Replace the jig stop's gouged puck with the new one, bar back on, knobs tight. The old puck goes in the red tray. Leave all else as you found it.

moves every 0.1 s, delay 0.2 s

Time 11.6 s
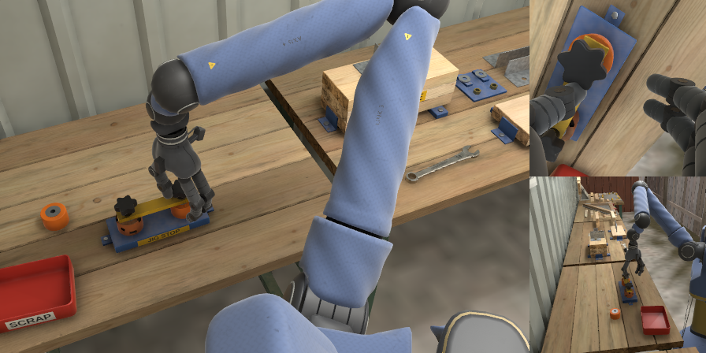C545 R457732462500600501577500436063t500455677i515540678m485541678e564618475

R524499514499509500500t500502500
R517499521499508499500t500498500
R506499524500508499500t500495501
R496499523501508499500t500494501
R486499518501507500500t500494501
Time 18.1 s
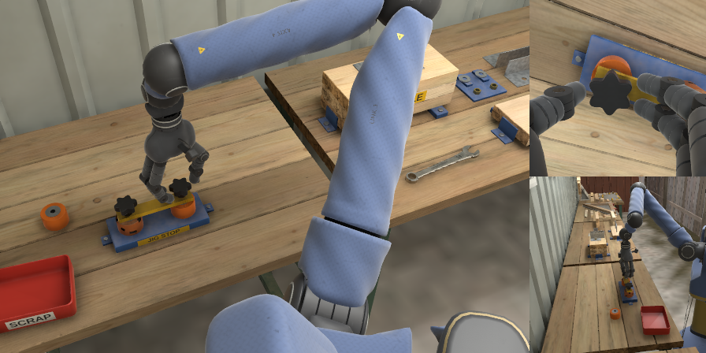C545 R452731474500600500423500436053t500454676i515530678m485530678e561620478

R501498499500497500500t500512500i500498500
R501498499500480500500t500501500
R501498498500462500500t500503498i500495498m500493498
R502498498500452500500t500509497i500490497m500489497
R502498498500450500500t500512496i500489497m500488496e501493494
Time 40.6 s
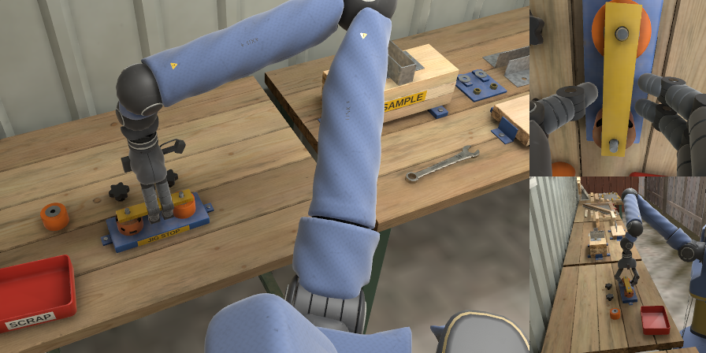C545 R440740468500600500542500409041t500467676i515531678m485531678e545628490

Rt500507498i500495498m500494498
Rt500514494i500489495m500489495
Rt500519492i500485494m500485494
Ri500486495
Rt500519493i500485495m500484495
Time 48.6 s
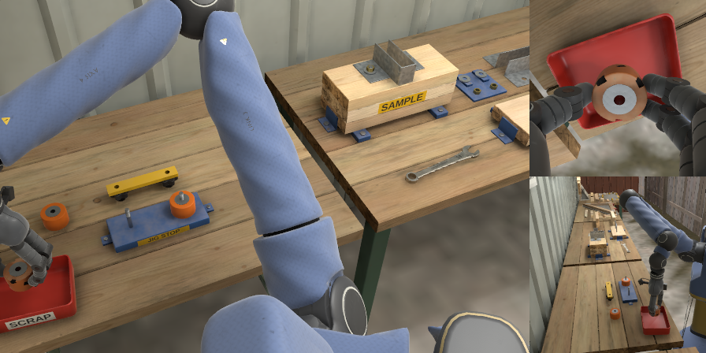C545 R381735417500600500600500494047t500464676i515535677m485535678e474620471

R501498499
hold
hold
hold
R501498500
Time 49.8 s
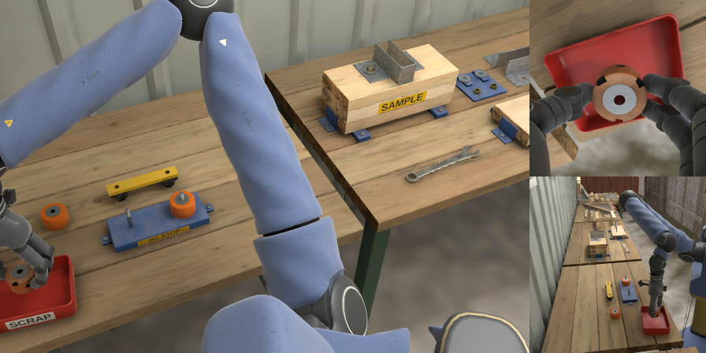C545 R381736417500600500600500494047t500464676i515535677m485535678e474621472

R500524498
R502518498e491517510
R501512498e492519512
R501505499
hold
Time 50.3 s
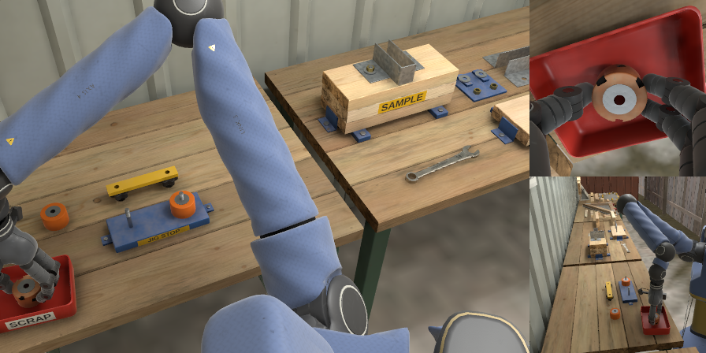C545 R381748417500600500600500494047t500464676i515535677m485535678e469627475

hold
hold
R501498499
hold
hold
hold
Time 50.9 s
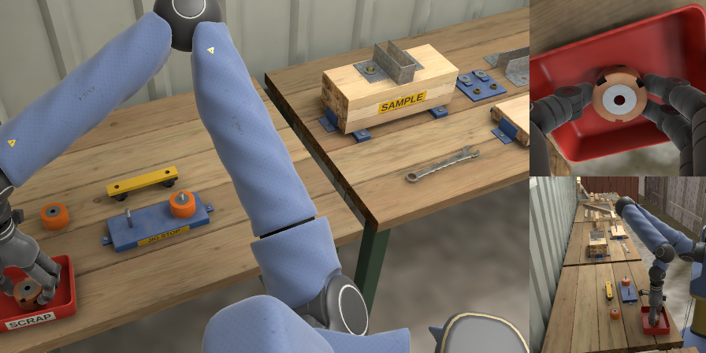C545 R381749417500600500600500494047t500465676i515535677m485535678e468629476

R501498499
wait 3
Rt500519495i500485497m500485497
R500500498t500509498i500493499m500493499
R500501498t500499500i500500501m500500501
R500501499t500498500i500501500m500501500
R500499499t500498500i500503500m500503500
R501486499t500497500i500504499m500504499
R501471502500502500500t500491500i500509500m500509500
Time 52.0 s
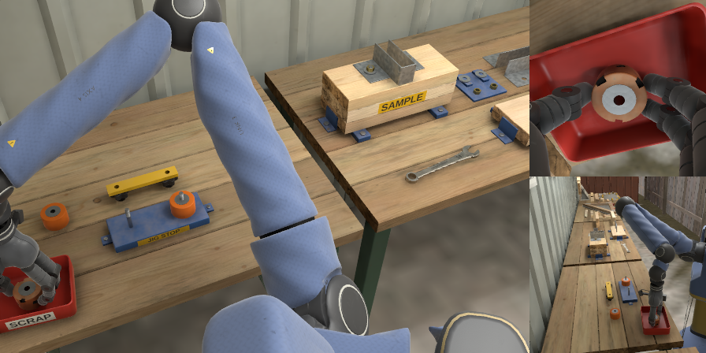C545 R381749416500600500600500494051t500462676i515536678m485536678e468629476

R501464517500507500500t500486500i500514500m500514500
R501469535500511500500e521499510
R500482551500515500500i500507500m500507500e522509518
R500494560500517500500e519514520
R500501563501518499500
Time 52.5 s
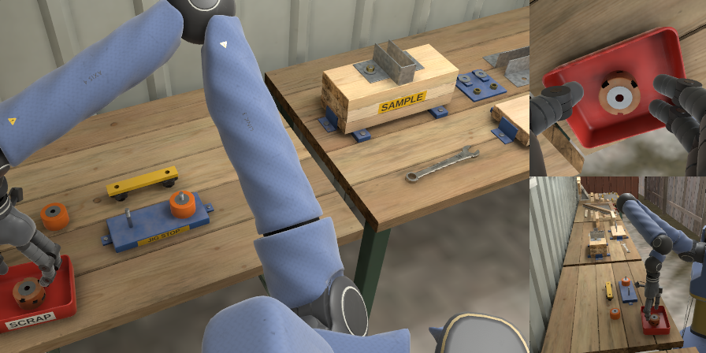C545 R381737424500600500599500486077t500450676i515549678m485549678e475626477

R500501561501518499500e516501508
R500500557501516500500t500500501e514498504
R501499552502514500500e511503506
R501500543502510500500
R500501532502507500500
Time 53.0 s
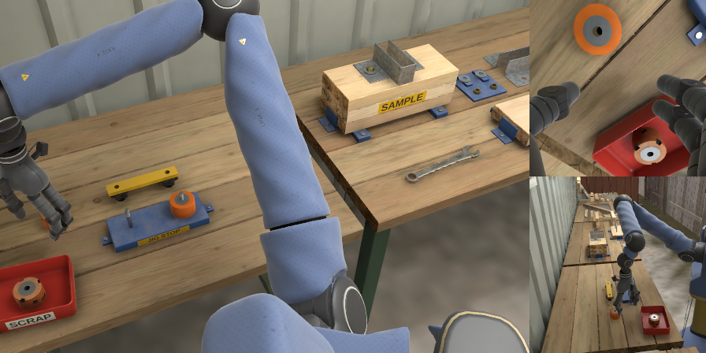C545 R380737455500600498590499457081t500447676i515551678m485551678e485629484

R500499517
hold
hold
hold
hold
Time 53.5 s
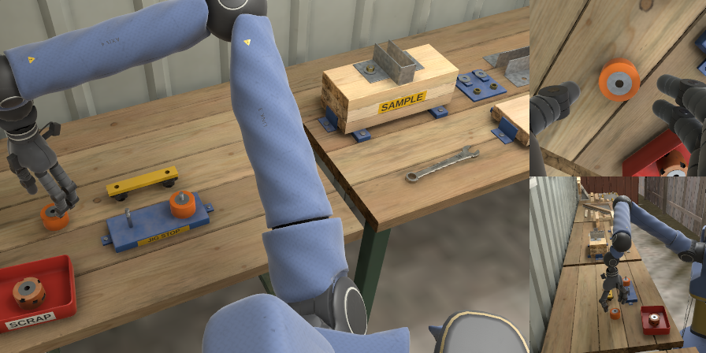C545 R380737470500600500585500447081t500447677i515551678m485551678e488631486

hold
R501504499t500505500i500495500m500495500
R501510498
R500516498t500505500i500495500m500495500
R500519498t500505500i500495500m500495500
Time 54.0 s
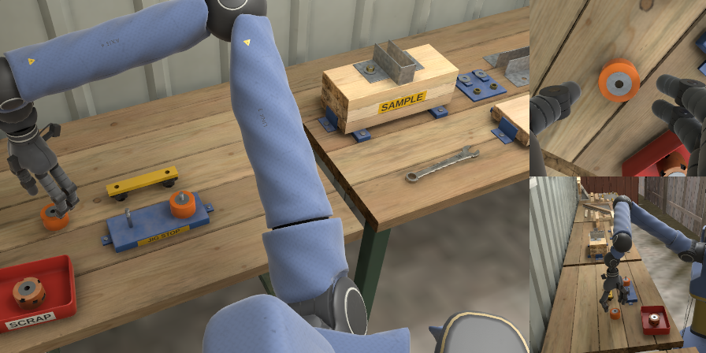C545 R380738470500600500585500447079t500448677i515551678m485551678e488631486

R501519498t500505500i500495500m500495500
R501517498t500505500i500495500m500495500
R501512499t500505500i500495500m500495500
R501506499t500505500i500495500m500495500
R501502499t500506500i500495500m500495500
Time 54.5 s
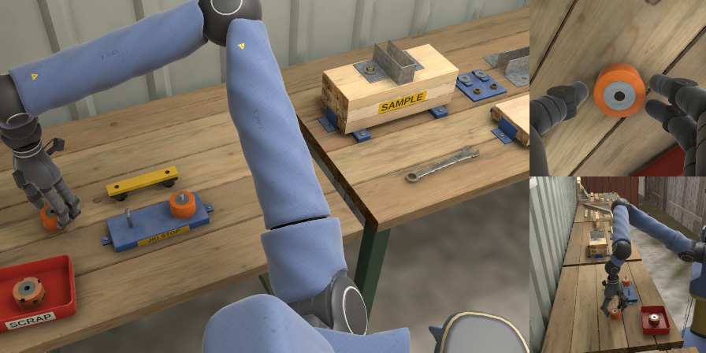C545 R380748469500600500585500447064t500456677i515543678m485543678e485635488

Rt500506500i500495500m500495500
Rt500506500i500495500m500495500
Rt500501500i500495500m500495500
Rt500505499i500498500m500497500
Rt500513496i500492498m500491498
Rt500521494i500487497m500486496
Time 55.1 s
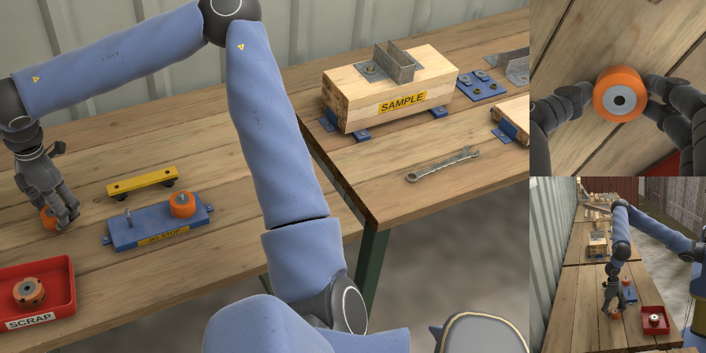C545 R380750470500600500585500447050t500463677i515535678m485536679e485636489

Rt500523493i500485496m500483495
Ri500484496
Rm500483496
R501497498
hold
R501497498
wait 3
R501488499
R501477499e503497499
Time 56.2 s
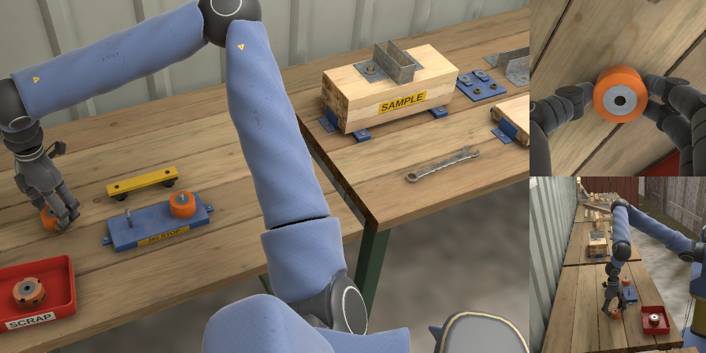C545 R380750469500600500585500447047t500465677i515535678m485535678e485636489

R501463498500502500500
R503453498500505500500e508477486
R513451496500510500500e518470483
R525454494500514500500e527478491
R541468493500518500500
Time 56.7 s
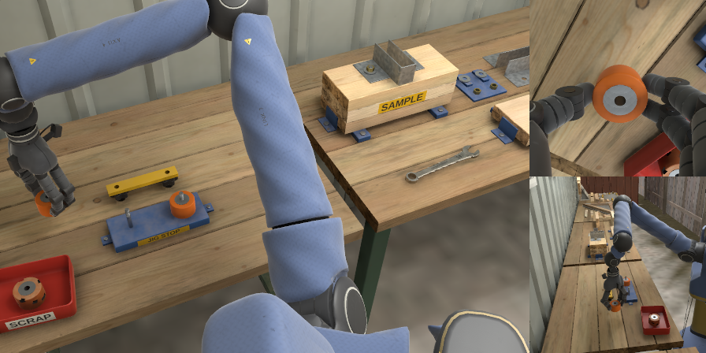C545 R380738469500600500583500444047t500465677i515535678m485535678e488630486

R554483491500522500500
R561495490500523499500
R560498488500521499500
R553499488500517499500e543513513
R546499490500513499500e540501502
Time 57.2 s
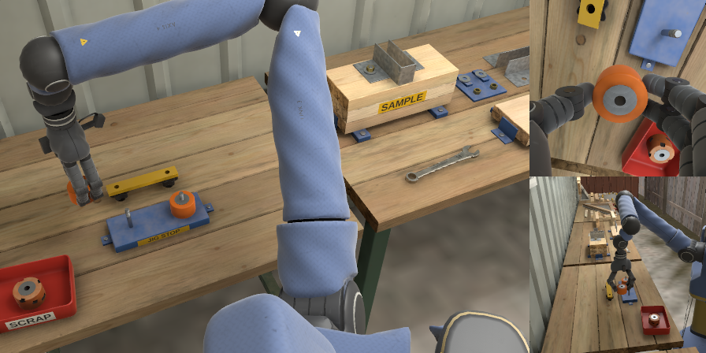C545 R402724466499600500560501420047t500465677i515535678m485535678e510627489

R537501492499509498500e533491493
R527505494499505498500e524489491
R516506496500502499500e513493494
Re506497498
hold
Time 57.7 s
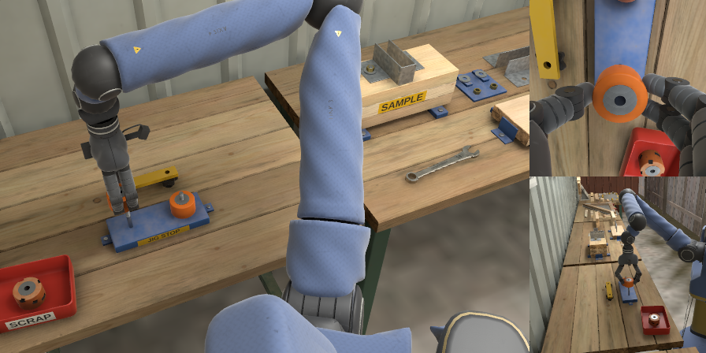C545 R425726462500600500542500409047t500465677i515535678m485535678e530627490

hold
R501498498
R501499499e501499499
R501501500e501495496
R501503499e501494495
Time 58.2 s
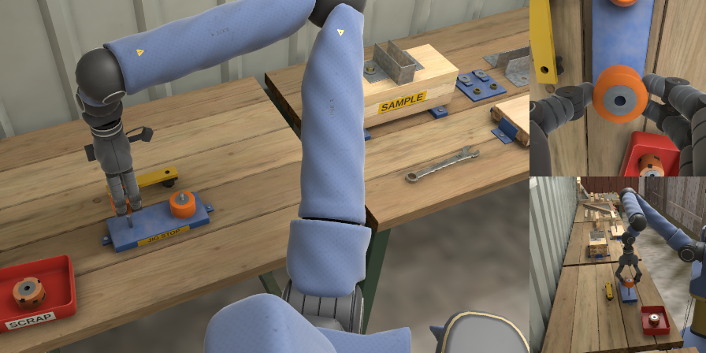C545 R425727462500600500542500409047t500465677i515535678m485535678e532626489

R501504499500500500500e500495496
R501504499e500499499
R500503499e500503502
R501503499e500505504
R501502499e500504504
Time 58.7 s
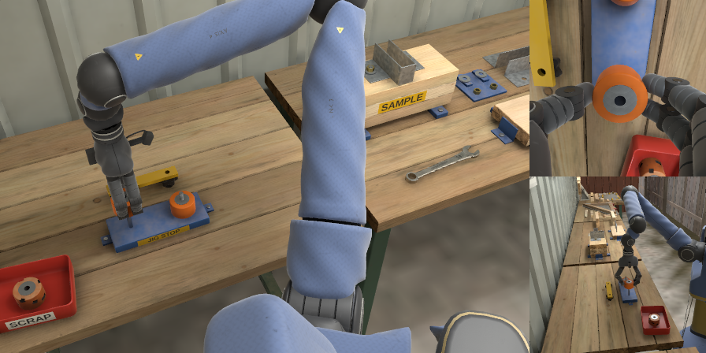C545 R425730462500600500542500409047t500465677i515535678m485535678e532622486

R501500498
hold
hold
hold
R501507499
R501517499
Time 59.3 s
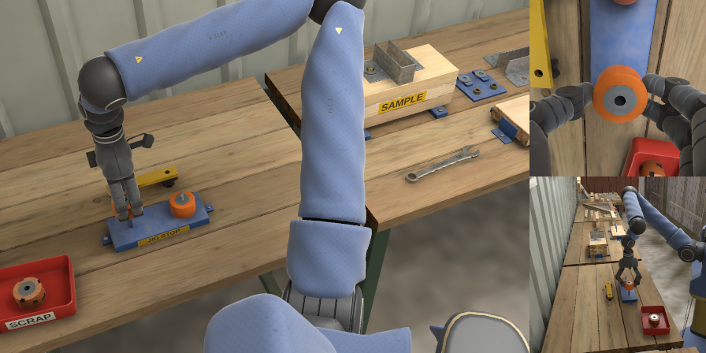C545 R425731462500600500542500409047t500465677i515535678m485535678e531623487

R501524499
R500523499
R501519498
R501513498
R501506498
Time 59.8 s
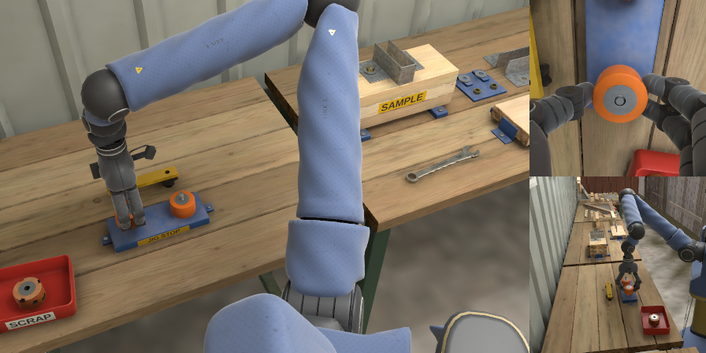C545 R425741463500600500542500409047t500465677i515535678m485535678e529627490

hold
hold
hold
R501498499
hold
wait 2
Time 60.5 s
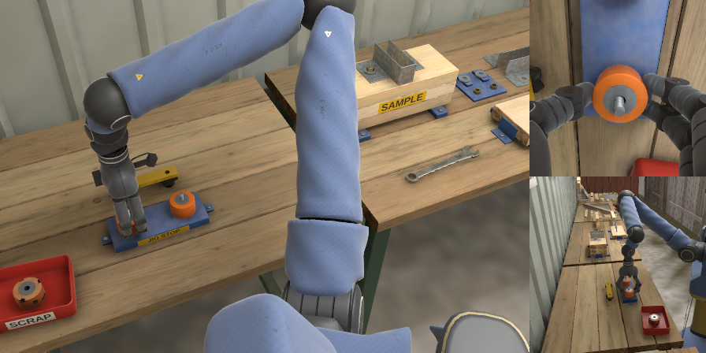C545 R425745462500600500542500409047t500465677i515534678m485535678e528629491

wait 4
R501499499t500515496i500489497m500488497
Rt500504499i500497499m500496499
R500499499t500499500i500501500m500501500
R500497499t500498500i500502500m500502500
R500483499t500497500i500503500m500503500
R501467501t500495500i500504500m500504500
R502455510t500494500i500506500m500506500e515477480
R503456524i500504500m500503500e517471474
R504470544e515482484
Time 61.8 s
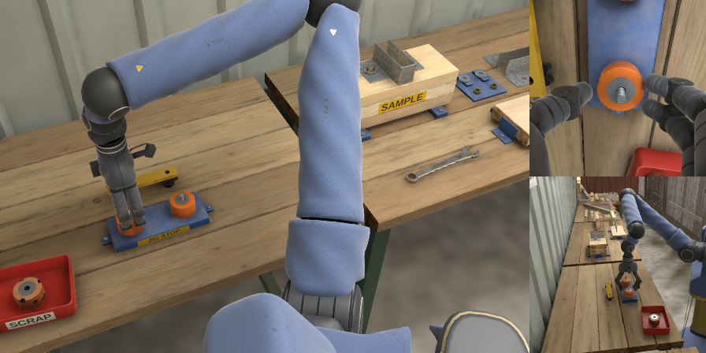C545 R425736463500600500542500409056t500460677i515539678m485540678e530626489

R506489558
R506504562
R505510553
R504518532
R503524512
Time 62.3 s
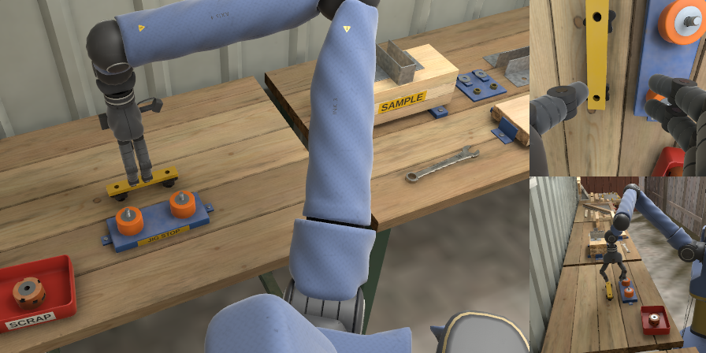C545 R427728489500600499542499409062t500457677i515542678m485542678e537620484

R501518501
hold
hold
R501499498
hold
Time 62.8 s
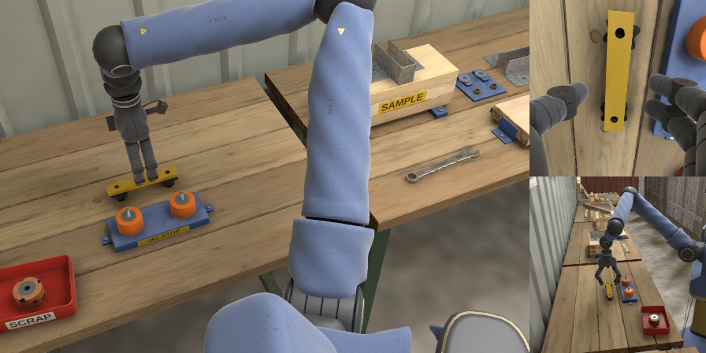C545 R428736495500600500542500409062t500457677i515542678m485542678e536624488

hold
R501499499
R500499499
R500499499
hold
R501499499
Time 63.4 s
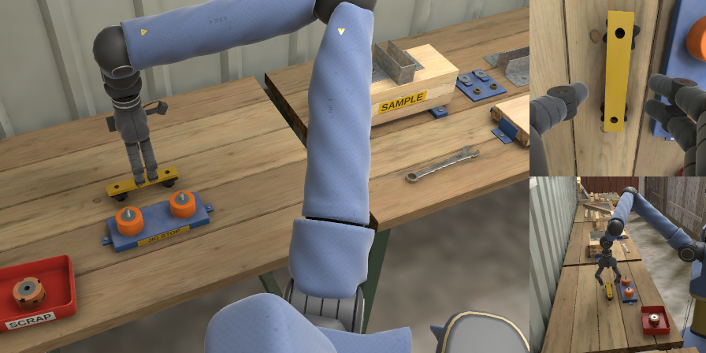C545 R428736495500600500542500409062t500457677i515542678m485542678e536624488

hold
R501501499t500505500i500495500m500495500
R501505499
R501512499t500505500m500495500
R500516499500501500500t500505500i500495500m500495500
R500518499t500505500m500495500
R501517498t500505500i500496500m500495500
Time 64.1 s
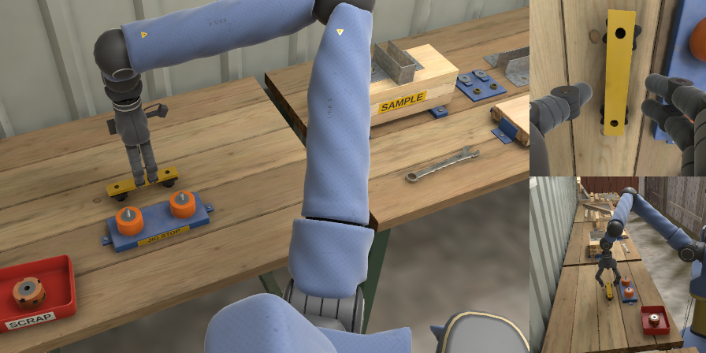C545 R428738495500600500542500409055t500461677i515538678m485538678e535626489

R501513498t500505500i500496500m500495500
R501507498t500505500i500496500m500495500
R500503499t500505500i500496500m500495500
Rt500505500i500496500m500495500
Rt500505500i500496500m500495500
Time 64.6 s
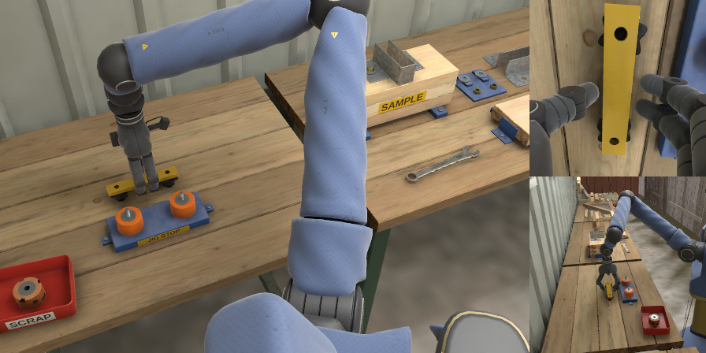C545 R428747495500600500541500409040t500469677i515532678m485530678e534630492

Rt500505500i500496500m500495500
Rt500505500i500496500m500495500
Rt500499500i500496501m500499500
Rt500499499i500496500
Rt500503499i500501500m500498499
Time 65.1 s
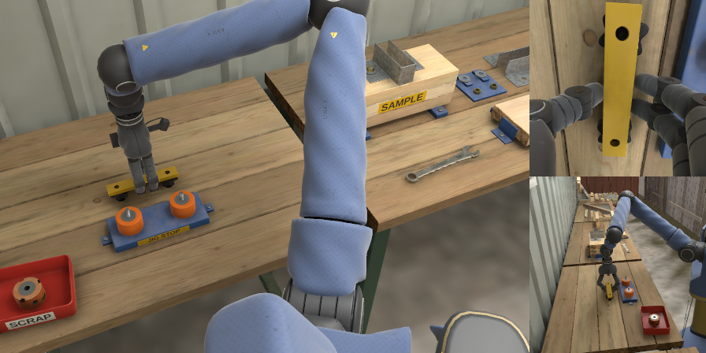C545 R427748495500600500541500409028t500475677i515526678m485525679e534630492

Rt500512497i500496498m500493498
Rt500519494i500491497m500487496
Rt500522492i500485495m500483494
R501498498t500520492m500482494
Ri500484495
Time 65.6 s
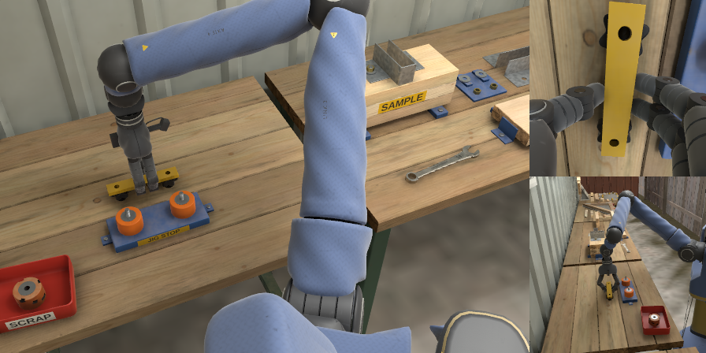C545 R427748495500600500541500409025t500477676i515525678m485524678e534630492

hold
hold
hold
hold
R501497499
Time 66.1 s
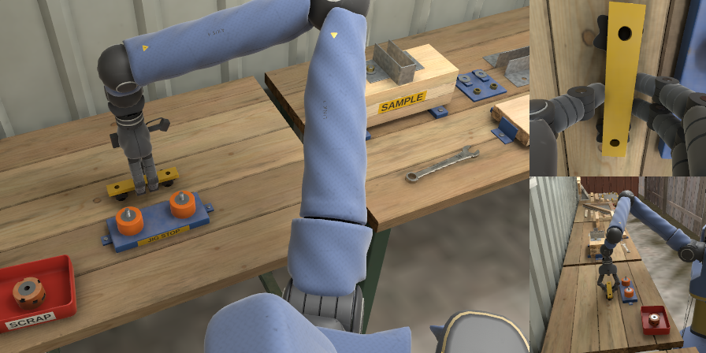C545 R427748495500600500541500409024t500477676i515524678m485524678e534630492

hold
hold
hold
hold
R500489499
R500481499
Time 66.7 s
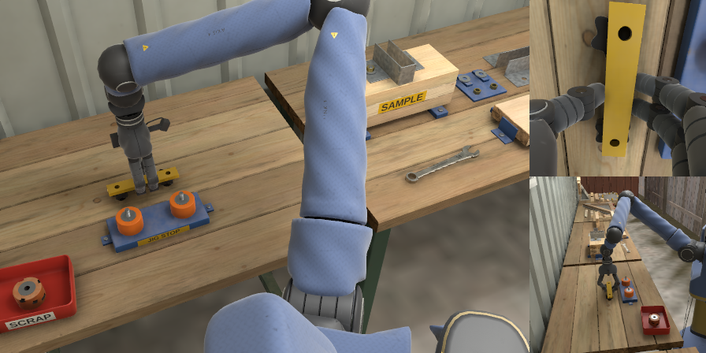C545 R428748495500600500541500409024t500477676i515524678m485524678e534630492

R501469498
R503462495
R508462482
R514470468
R519482459500499500500
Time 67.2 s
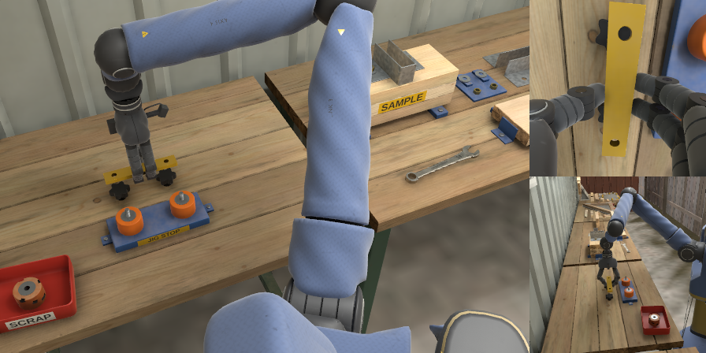C545 R428735494500600500541500409024t500477676i515524678m485524678e536625489

R520492457
R518498460
R515500466
R511504474
R508507482
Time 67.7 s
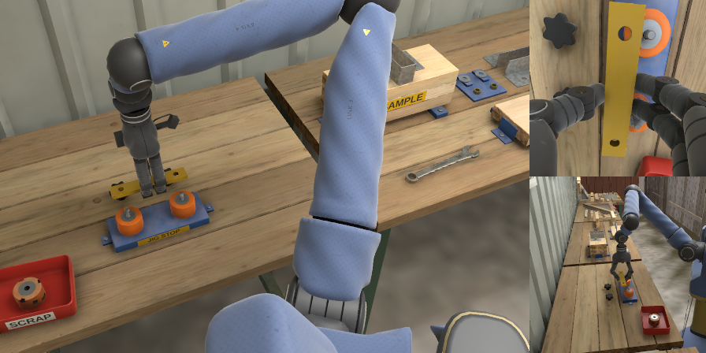C545 R437730474499600501541501409024t500477676i515524678m485524678e545622485

R505505491
R502500496
hold
hold
R500499500500499500500
R500501501500498500500
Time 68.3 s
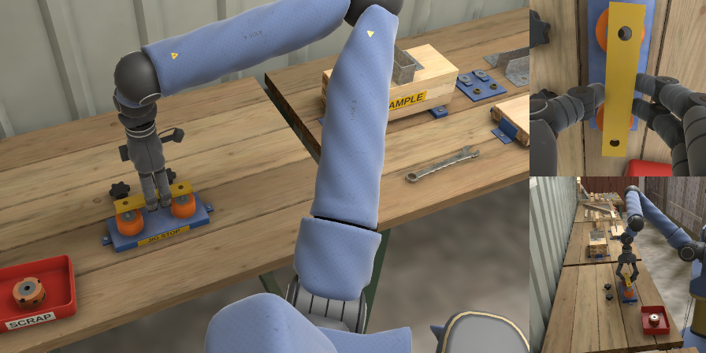C545 R440732468500600500542500409024t500477676i515524678m485524678e547624486

R500503500
R500504499
R500503499
R501503499
R501502498
